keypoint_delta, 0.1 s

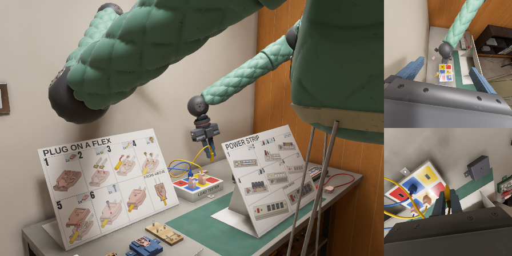R 79 381 1247, 26 96 -7, 87 -20 46, 13. L -128 -11 1157, 66 62 42, 55 -2 -83, 110. Base. Camera 517, 0 21 98, 100 0 0

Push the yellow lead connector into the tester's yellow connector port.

R471487516519490468492499464 L500500500 B500500500
